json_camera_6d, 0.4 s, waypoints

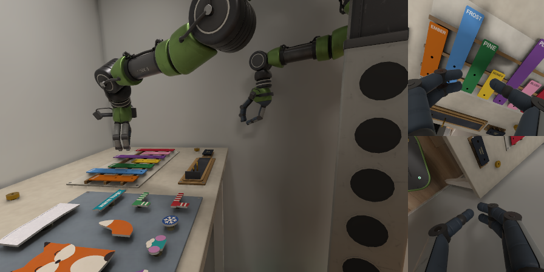R 180 -68 871, -41 80 45, -71 -59 39, 6, tips 0 -12 146, 12 11 147, -12 11 147. L -257 42 678, 3 99 17, -18 -16 97, 43, tips 0 31 129, 12 -30 131, -12 -30 131. Base. Camera 218, -3 -99 -17
{"right": {"position": [0.180, -0.068, 0.871], "rotation": [-0.575, 0.156, -0.804, -0.708, -0.586, 0.393], "gripper": 0.006, "thumb": [0.000, -0.012, 0.146], "index": [0.012, 0.011, 0.147], "middle": [-0.012, 0.011, 0.147]}, "left": {"position": [-0.257, 0.042, 0.678], "rotation": [-0.983, 0.057, -0.176, -0.183, -0.162, 0.970], "gripper": 0.043, "thumb": [0.000, 0.031, 0.129], "index": [0.012, -0.030, 0.131], "middle": [-0.012, -0.030, 0.131]}, "base": [0.000, 0.000, 0.000]}

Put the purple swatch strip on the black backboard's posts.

{"right": {"position": [0.180, -0.068, 0.871], "rotation": [-0.577, 0.153, -0.802, -0.706, -0.587, 0.395], "gripper": 0.006, "thumb": [0.000, -0.013, 0.146], "index": [0.012, 0.010, 0.146], "middle": [-0.012, 0.010, 0.146]}, "left": {"position": [-0.257, 0.042, 0.678], "rotation": [-0.983, 0.057, -0.176, -0.183, -0.162, 0.970], "gripper": 0.043, "thumb": [0.000, 0.030, 0.129], "index": [0.012, -0.030, 0.131], "middle": [-0.012, -0.030, 0.131]}, "base": [-0.011, 0.047, -0.213]}
